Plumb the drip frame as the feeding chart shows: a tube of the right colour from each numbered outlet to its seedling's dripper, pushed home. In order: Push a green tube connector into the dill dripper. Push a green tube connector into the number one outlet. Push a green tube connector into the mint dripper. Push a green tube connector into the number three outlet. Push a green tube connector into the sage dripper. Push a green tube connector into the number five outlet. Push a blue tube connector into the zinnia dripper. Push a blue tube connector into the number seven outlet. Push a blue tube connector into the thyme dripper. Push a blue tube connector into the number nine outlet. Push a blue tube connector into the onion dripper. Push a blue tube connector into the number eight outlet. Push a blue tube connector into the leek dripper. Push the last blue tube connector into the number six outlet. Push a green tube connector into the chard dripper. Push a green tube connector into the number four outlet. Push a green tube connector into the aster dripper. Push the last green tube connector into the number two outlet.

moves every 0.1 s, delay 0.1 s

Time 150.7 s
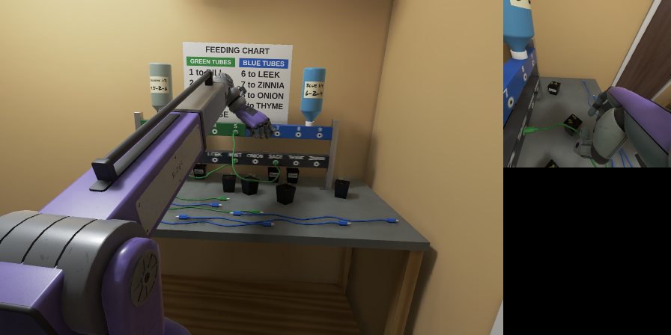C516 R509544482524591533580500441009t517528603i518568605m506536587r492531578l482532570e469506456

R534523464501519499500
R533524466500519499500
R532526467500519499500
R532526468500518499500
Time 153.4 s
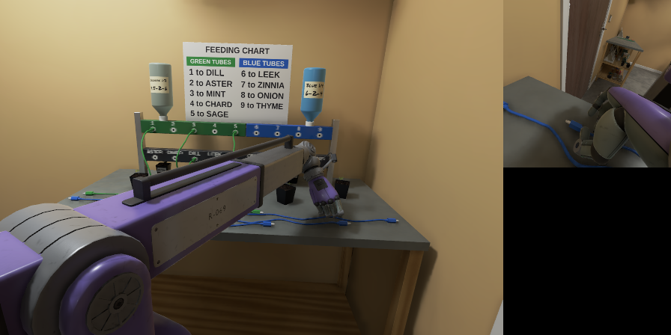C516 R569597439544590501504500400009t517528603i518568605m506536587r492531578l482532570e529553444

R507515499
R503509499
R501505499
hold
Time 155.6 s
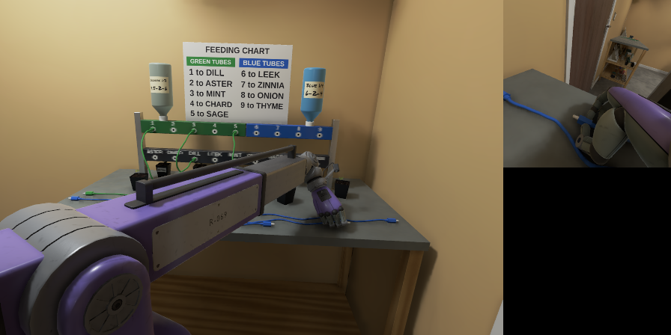C516 R571602439544590502505500400000t518534605i519556602m507533581r492530573l484531564e530557444

Ri504482486m500499496r500499496l500499496
Rm500499496r500499496
Rt502520485m500499496r500499496l500500498
Rm500499496r500499496l501501498
Rl502500505
hold
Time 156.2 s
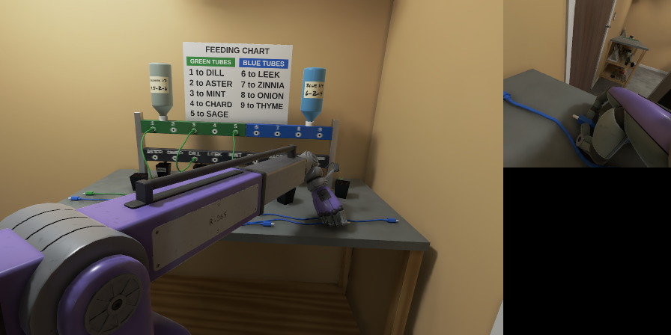C516 R570602439544590502505500400000t518535605i519556603m507531574r492528567l484530558e530557444

Rl501499505
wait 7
R501492501
R501482503499500500500
R500469506498499500500
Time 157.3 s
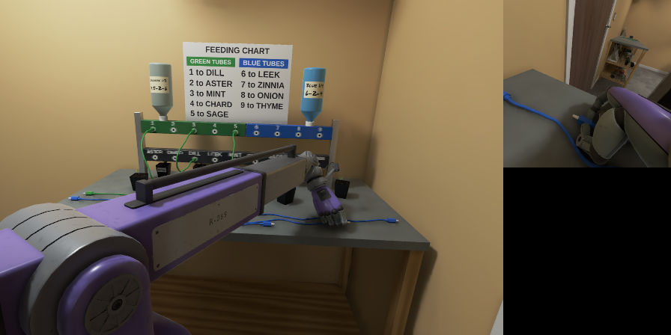C516 R571601439544590502505500400000t518535606i519556603m507531573r492528569l484529561e530556444

R499459509497496500500
R498452512496490500500
R497450512496485500500
R496453512495482500500
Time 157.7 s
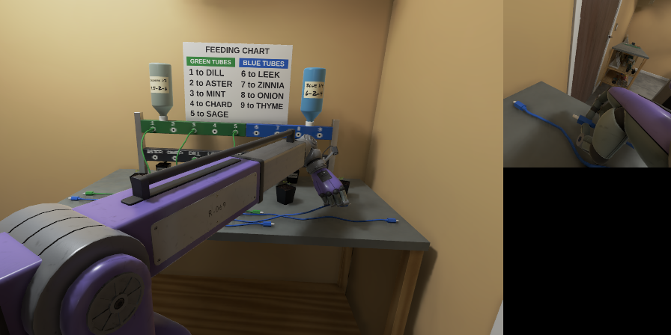C516 R570585443544590501512496401000t518535606i519556603m507531573r492528569l484529561e529544448

R495459512495481500500
R495463512495481499500
R496467510496481499500
R497470510495481499500
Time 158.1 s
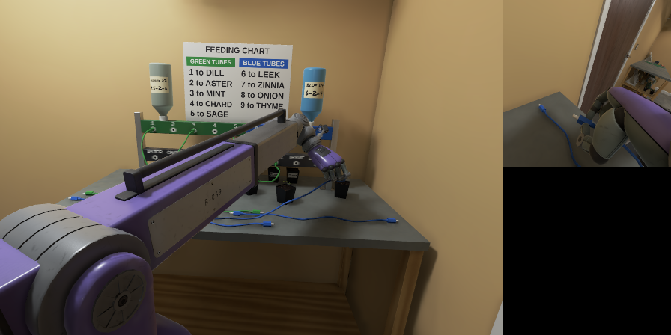C516 R568567449543590507538489408000t518535606i519556603m507531573r492528569l484529561e521530448

R498473510495481499500
R498476511495481498500
R498478511495482498500
R499482512495482497500
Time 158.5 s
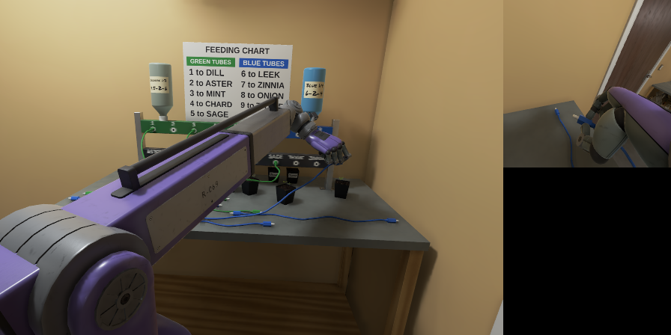C516 R567556454541590512562482424000t518535606i519556603m507531573r492528569l484529561e515521445

R500485513495481497500
R500490515496481497500
R500494517496482496500
R501500520496482495500
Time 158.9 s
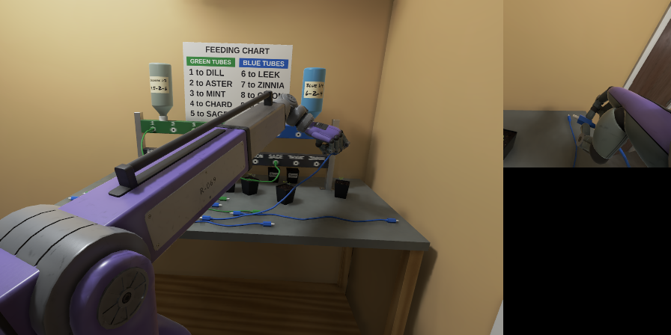C516 R566549462541590517581473448000t518535606i519556603m507531573r492528569l484529561e511518443

R501506523496482495500
R501513527497481494500
R501520531498482494500
R501528536498483494500
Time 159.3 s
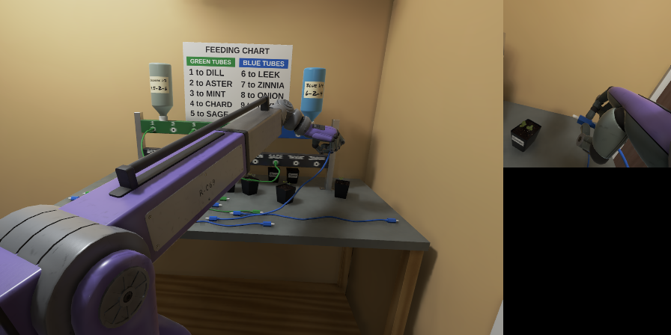C516 R567552471543588521588464470000t518535606i519556603m507531573r492528569l484529561e509523443

R501533541498483493500
R501534543499485494500
R502533542500488495500
R502528539500491495500
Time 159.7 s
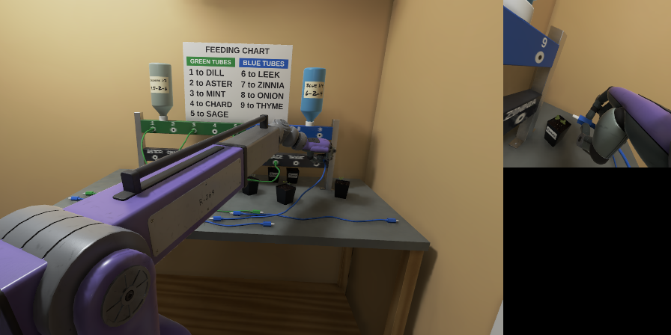C516 R566565489545585529589455492000t518535606i519556603m507531573r492528569l484529561e509537450

R501520532500495496500
R500512523
R500506516501499499500
R501502507
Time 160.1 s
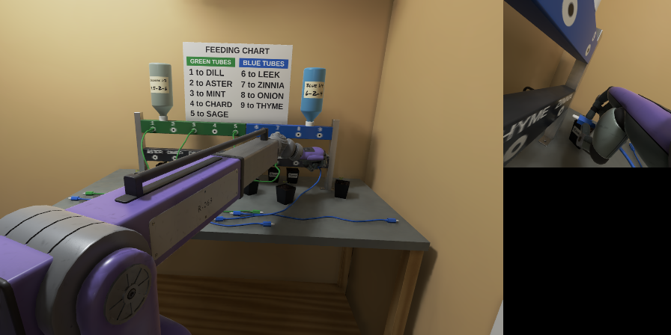C516 R567574503547582532587450500000t518535606i519556603m507531573r492528569l484529561e510547460

hold
hold
hold
hold
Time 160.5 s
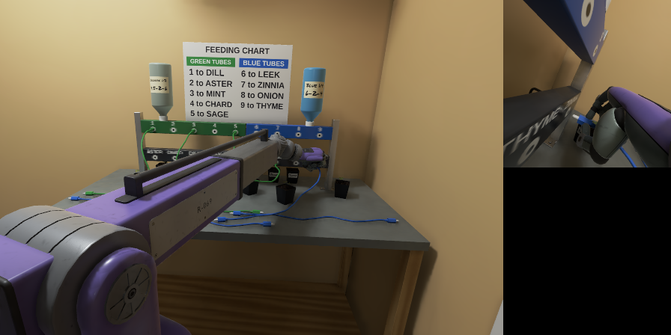C516 R567575505547582533587450500000t518535606i519556603m507531573r492528569l484529561e510548462

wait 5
R501499500
R501499502501499500500
R501499503502499500500
R501498504
R501498504
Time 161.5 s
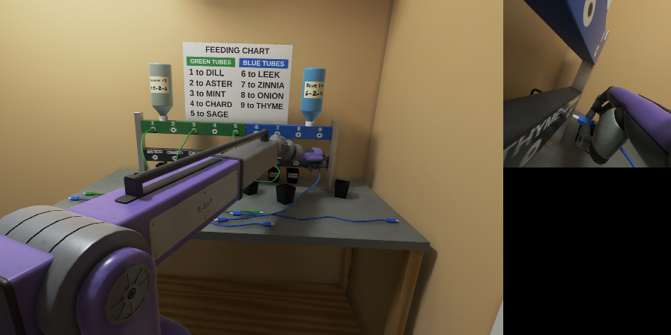C516 R567575506547582534587450500000t518535606i519556603m507531573r492528569l484529561e510549463

R501499503
R501499503
R500499503
R500499503
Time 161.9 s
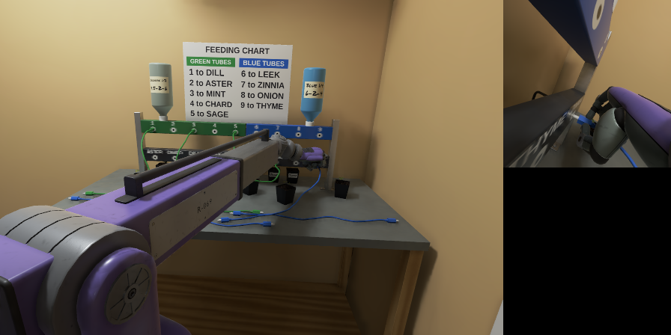C516 R567575508547581534587450500000t518535606i519556603m507531573r492528569l484529561e511549464

R501499503
hold
R500499499
hold
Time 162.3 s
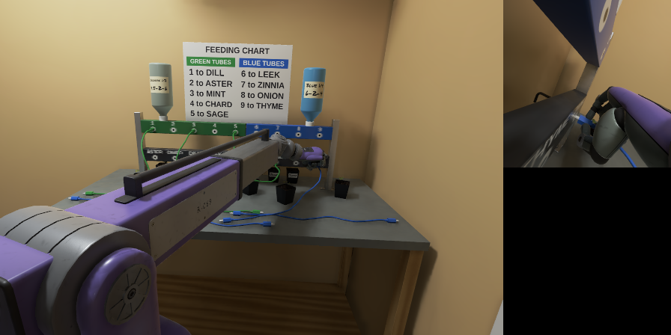C516 R567575510547581534587450500000t518535606i520556603m507531573r492528569l484529561e511549466

hold
hold
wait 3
R499498500
R498499501
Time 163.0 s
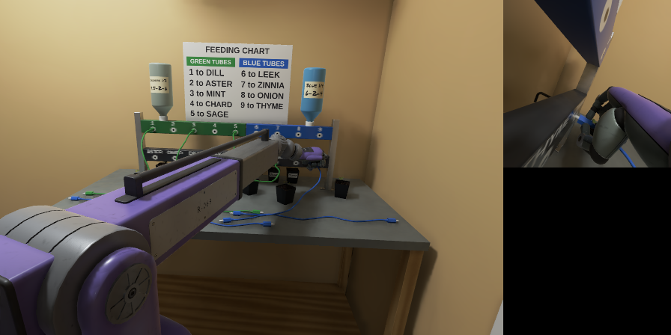C516 R567575510547581534587450500000t518535606i520556603m507531573r492528569l484529561e511549465

R498499503
R498500505
R498500507
R498500508
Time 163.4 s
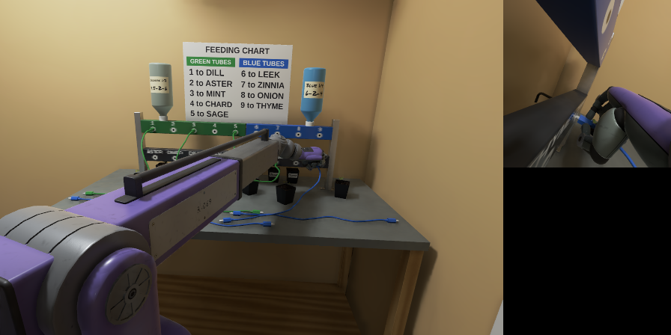C516 R567575510547581534587450500000t517536606i519556603m507531573r492528569l484529561e511549466

R498501509500499500500
R498501509
R499501508
hold
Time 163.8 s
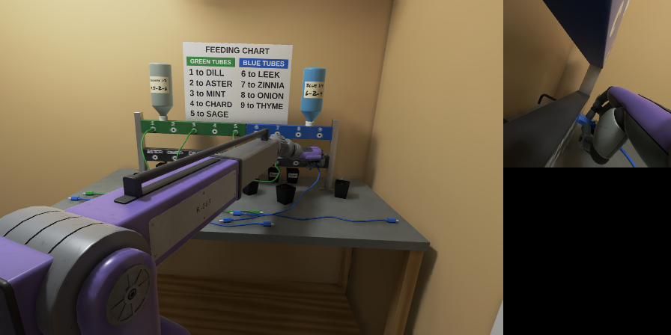C516 R567575512547581534587450500000t517536605i519557603m507531573r492528569l484529561e511549468

hold
R499500501t502511493i502489493r500500498l500500502
R500499497t500501499i500499499r500500499l500500501
R500498497500500500500t500499500i499500500r499500500l501500500
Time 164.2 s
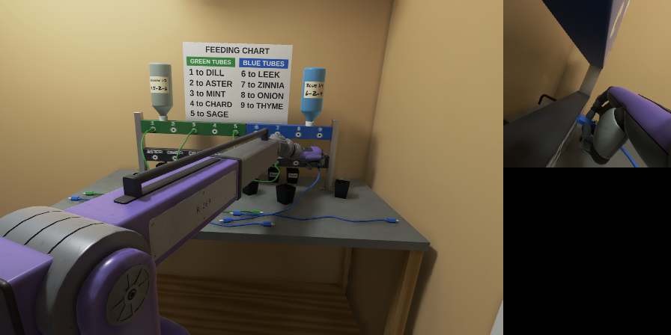C516 R567575512547581535587450500000t517536606i520557603m507531573r492528569l484529561e511549468

R500498498i499500500r499500500l501500500
R499497498t499499500i500501500r500500499
R498495497t499499500r500500499
R496492495t499495499i499504500
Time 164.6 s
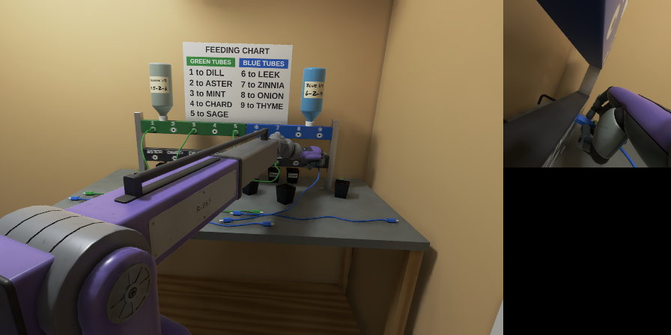C516 R567574511547581535587450500000t517534606i519559604m507531573r492528569l483529561e510548467

R495490495t500492499i498508501m500502506r500501503l500500503
R497492496t501494498m500503508r499502505l499502506
R499496498t501498499i499505501m500502506r499501504
Rm500501503r499501503
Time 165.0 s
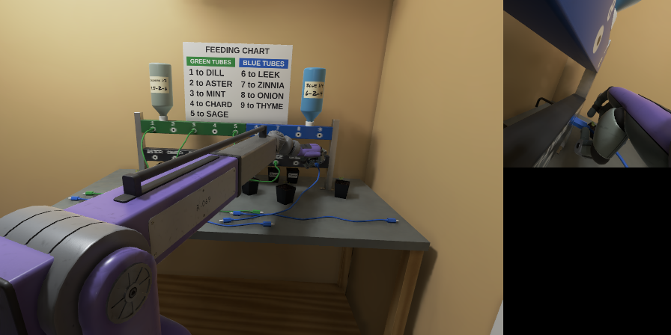C516 R565571510547581535587450500007t516528605i518566605m507532578r492529572l483529564e509546465

Rm500501503r500501503l500501502
R499498498l501501502
R495493491501497501500m499501503r500501502l500501502
R490488484501493502500m499501503r500501502l500501502
R485486478500490502500m500501503l500501502
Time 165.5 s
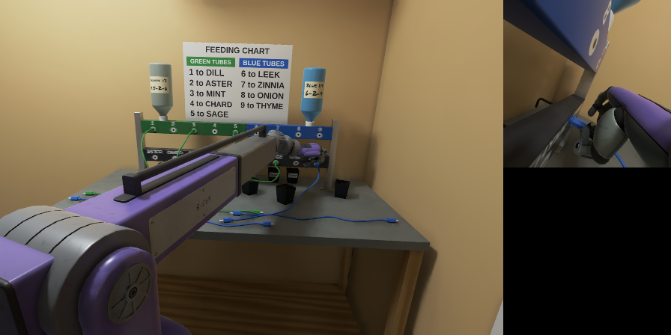C516 R564570509546581536587450502008t517528604i518568605m507534582r492530577l482531568e508545463

R480487477500487503500m500501503l500501502
R476489477500484505500m500501502l500501502
R473492477500481506500m500501502
R472495479499481506500m500501501
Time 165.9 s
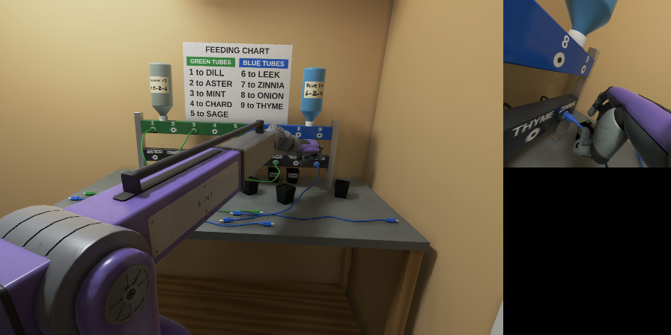C516 R556565500535583543587454518008t517528604i518568605m506535586r492531578l482532570e506539447

R473496480499481506500
R473498480499481506500
R473499480499481506500
R472500478498481506500
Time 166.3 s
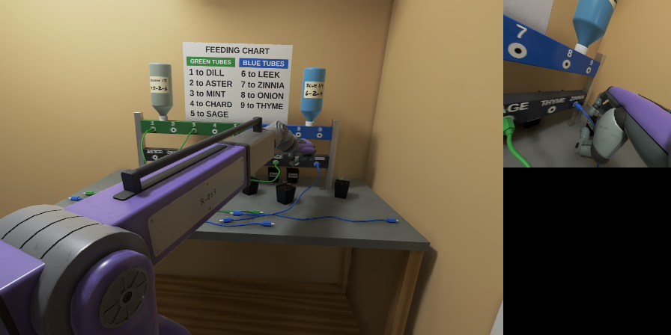C516 R544564491515586549582462542009t517528604i518568605m506536587r492531579l482532570e504535430

R472500477498481506500
R471502476498481507500
R472503474497481507500
R472504473497480506500
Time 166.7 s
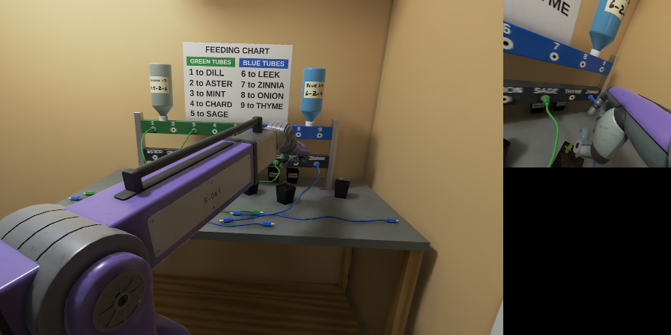C516 R531565481495588547571469564009t517528604i518568605m506536587r492531579l482532570e504534416

R472505473497480506500
R472507473496480506500
R473508473496481506500
R474510474496481505500
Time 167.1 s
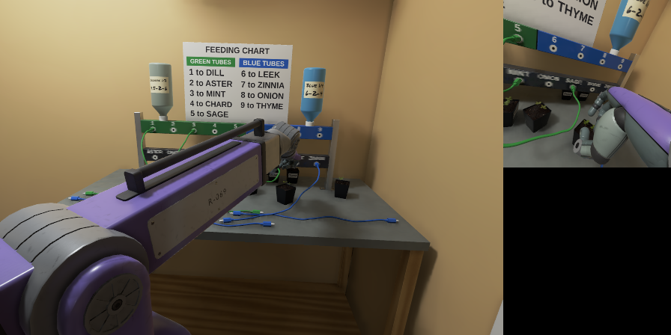C516 R519567469476589539552478582009t517528604i518568605m506536587r492531579l482532570e506534404

R475511475495480504500
R475513476495480504500
R476513478495480504500
R477514478494480503500
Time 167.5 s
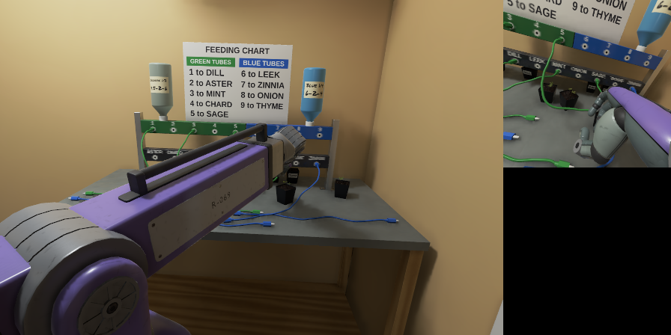C516 R507572458463589525528485595009t517528604i518568605m506536587r492531579l482532570e507536398

R477515479494480502500
R477516480494481502500
R477517481494481501500
R478517483495483501500
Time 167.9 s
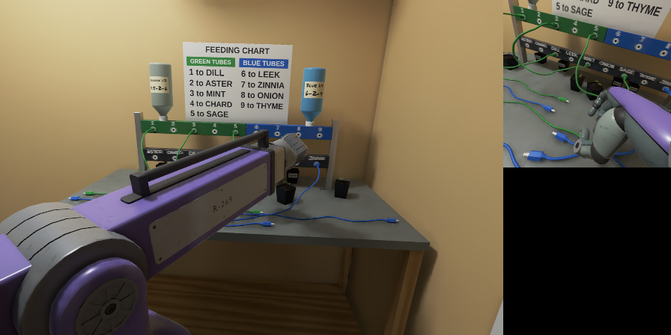C516 R497579448456590507501493600009t517528604i518568605m506536587r492531579l482532570e508539397

R481517485496485500500
R485515489496489500500
R489513492497493500500
R494507496498496500500
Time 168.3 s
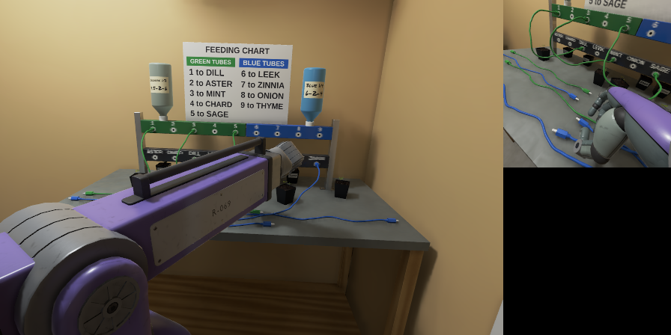C516 R489586442456590493481498598009t517528604i518568605m506536587r492531579l482532570e506544398

hold
hold
R500499499
R499501499
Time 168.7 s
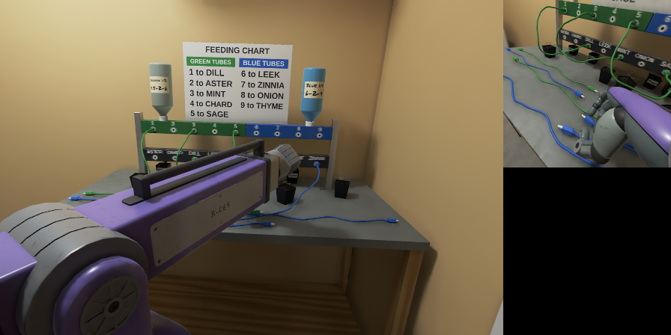C516 R488588441457590490477500597009t517528604i518568605m506536587r492531579l482532570e505545399

R495506499498499499500
R491514498496499499500
R486523496496499499500
R484528495496499499500
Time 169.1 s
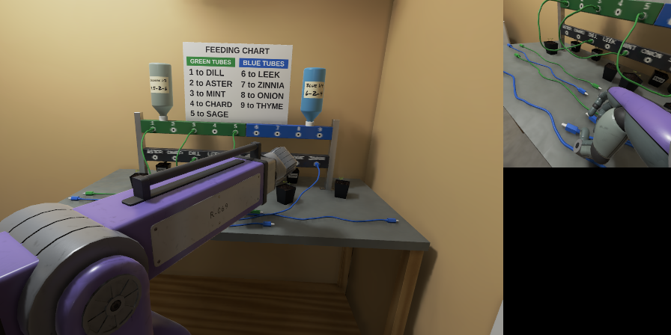C516 R485592440458590486476504597009t517528604i518568605m506536587r492531579l482532570e503547400

R486524496
R493516497
R497509498
R499505499
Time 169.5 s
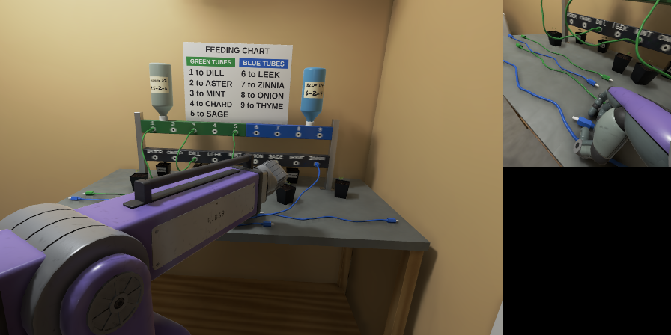C516 R480601438459589483475507597009t517528604i518568605m506536587r492531579l482532570e499554399

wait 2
Rt500502500i500499501
Rt500505499i500496500
Rt500505500
Ri500496500
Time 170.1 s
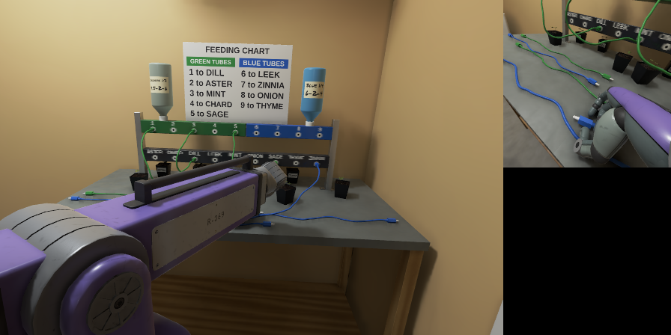C516 R480602439459590483475506597007t517529604i518566605m506536587r492531579l482532570e498555399

Ri501496500
Rt500502500i501496500
Rt500503499i501495499
Rt500504499i500498499
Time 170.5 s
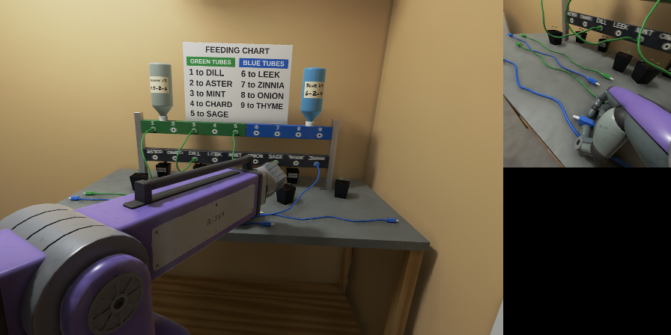C516 R480602438459590483475507597001t518532605i519561605m506536587r492531579l482532570e498555399

Rt500507496i501492496m500500498r500500498l501500499
Rt501515491i503485490m500498496r500499496l501499496
Rt502517490i504483489m500498496
Rt502518490m500498496r500499496l501499496
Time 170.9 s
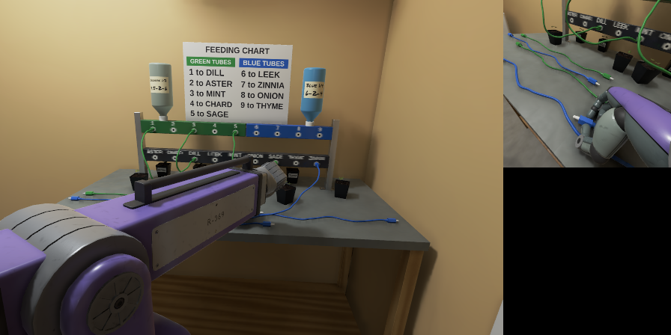C516 R480602438459590483475507597000t518534604i519558604m507536585r492531577l482532569e498555399

Rt502519489i504485490m500498496r500499496l501499496
Rt502520487i504485489m500499496r500499496
Rt502521486i504484488m500499496r500499496l501500496
Ri504483488m500499496r500499496l501500496
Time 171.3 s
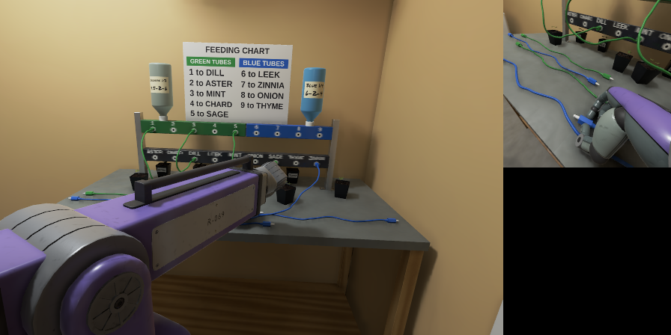C516 R480602438459590483475507597000t518535605i519557603m507533580r492530573l483531564e498555399

Rt502522485i504483487m500499496r500499496
Ri504482487m500499496r500499496l502499503
hold
hold
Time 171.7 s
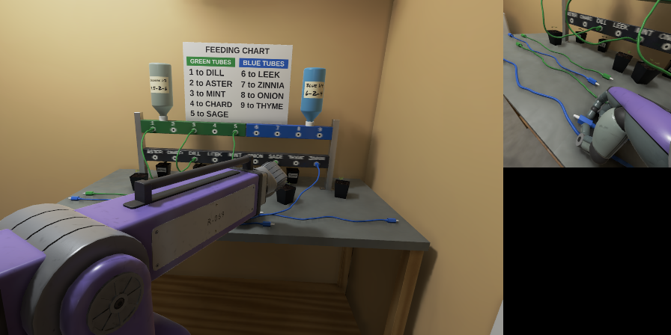C516 R480602438459590483475507597000t518535605i519557603m507532575r492528569l484530560e498555399

hold
Rl501500502
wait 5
R499492500
R500482500501500500500
R503470502502501500500
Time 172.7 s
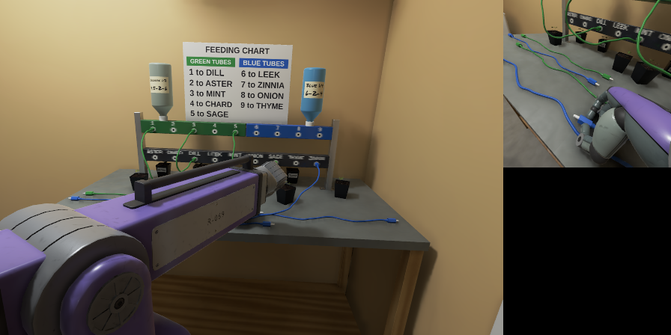C516 R480601438459590483475507597000t518535606i519556603m507532574r492528570l484529562e498554399

R505460503503503501500
R508452505503505500500
R511449507503507500500
R514449508503509500500
